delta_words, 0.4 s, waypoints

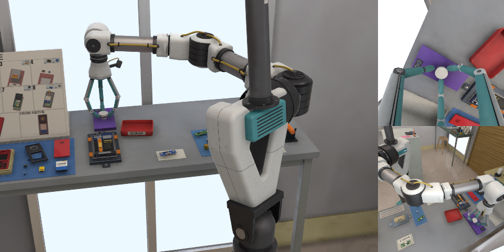R -306 871 1760, 0 100 0, 20 0 -98, 37, tips 0 -26 198, 21 12 198, -20 12 198. Base. Camera 901, 0 46 89, 100 0 0

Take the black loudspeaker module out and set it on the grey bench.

R right 16 up 43 near 66 open 9t500497501i505502501m495502501 B500500500
